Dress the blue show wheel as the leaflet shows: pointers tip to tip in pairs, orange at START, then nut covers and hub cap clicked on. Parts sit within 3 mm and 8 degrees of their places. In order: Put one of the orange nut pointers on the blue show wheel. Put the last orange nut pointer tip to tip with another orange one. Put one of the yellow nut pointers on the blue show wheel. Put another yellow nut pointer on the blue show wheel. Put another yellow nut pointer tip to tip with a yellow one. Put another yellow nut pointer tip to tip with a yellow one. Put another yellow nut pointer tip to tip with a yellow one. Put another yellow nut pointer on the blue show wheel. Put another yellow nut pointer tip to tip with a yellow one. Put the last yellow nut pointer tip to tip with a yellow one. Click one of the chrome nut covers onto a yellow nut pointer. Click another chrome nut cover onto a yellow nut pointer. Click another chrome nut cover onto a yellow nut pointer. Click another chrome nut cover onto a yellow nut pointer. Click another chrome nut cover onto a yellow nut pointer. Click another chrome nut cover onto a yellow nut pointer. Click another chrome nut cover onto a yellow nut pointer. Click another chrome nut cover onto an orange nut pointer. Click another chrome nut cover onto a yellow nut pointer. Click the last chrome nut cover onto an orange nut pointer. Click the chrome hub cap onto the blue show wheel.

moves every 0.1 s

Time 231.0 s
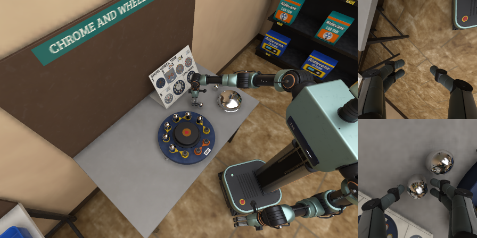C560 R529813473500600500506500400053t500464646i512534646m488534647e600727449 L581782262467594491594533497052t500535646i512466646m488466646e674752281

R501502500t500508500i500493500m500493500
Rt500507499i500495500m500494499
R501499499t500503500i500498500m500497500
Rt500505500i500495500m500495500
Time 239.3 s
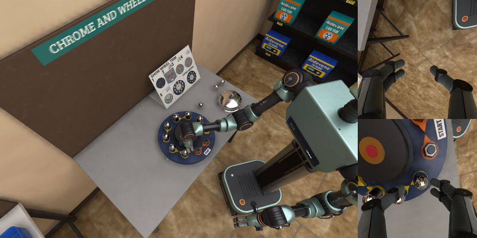C560 R511786368500600500552500415053t500465645i512534647m488535647e588737388 L581782261467594492594533497052t500535646i512466646m488466646e674752281

R518472551500507500500
R521484560500508499500
R521491563500509499500
R521496561500508499500
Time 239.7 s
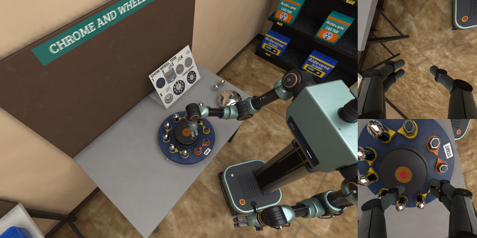C560 R519777391499600500542500409053t500465645i512534647m488535647e594742408 L581782261467594492594533497052t500535646i512466646m488466646e674752281

R521498561500508499500
R521499562500508500500
R521499561500508500500
R521499560500508500500
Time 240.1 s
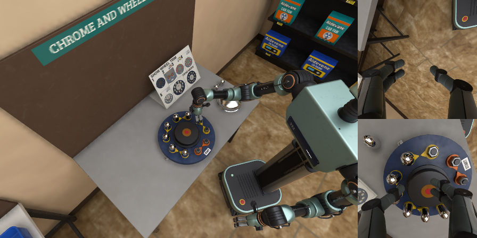C560 R528777418500600500531500405053t500465645i512534647m488535647e603737437 L581782261467594492594533497052t500535646i512466646m488466646e674752281

R521500561500508500500
R522502561500508499500
R521506560500508499500
R520513557500508500500
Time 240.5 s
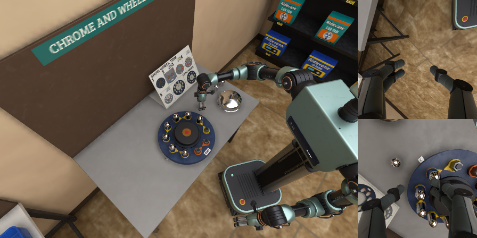C560 R537779444500600500519500402053t500465645i512534647m488535647e613717464 L581782262467594491594533497052t500535646i512466646m488466646e674752281

R519521553500508500500
R514529538500507500500
R509533525500506501500
R505530511500504501500
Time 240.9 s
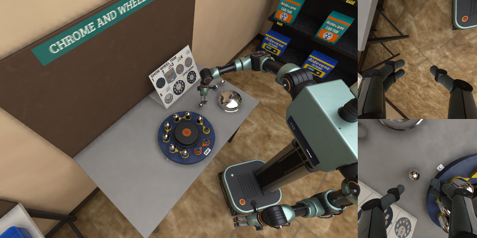C560 R543791462500600499508499400053t500465645i512534647m488535647e618710470 L581782262467594491594533497052t500535646i512466646m488466646e674752281

R503521503
R502510499
R502502499
hold
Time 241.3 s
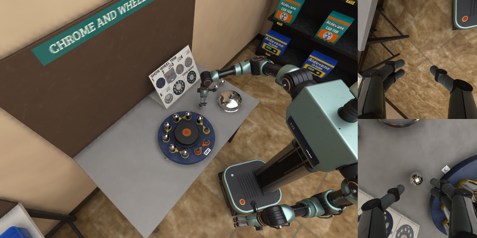C560 R543797462500600500507500400053t500465645i512534647m488535647e619715467 L581782262467594491594533497052t500535646i512466646m488466646e674752281

hold
hold
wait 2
R500498498
hold
